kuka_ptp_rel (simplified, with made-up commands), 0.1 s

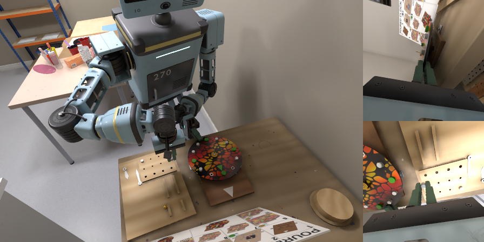R joints 99 47 -82 111 -99 92 -103, 456 -213 77, -1 0 -100, -24 -97 1, 12. L joints 24 4 -64 104 -80 -61 -13, 413 -47 34, 100 -8 0, 0 -1 -100, 6. Torso joints 448. Base. Camera 873 -361 685, -65 33 -69, 51 85 -8

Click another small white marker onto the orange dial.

R: PTP_REL {A1 0.46, A2 -4.81, A3 0.05, A4 -6.59, A5 -0.16, A6 0.07, A7 -1.62}
R: GRIP(0.0)
L: GRIP(0.0)
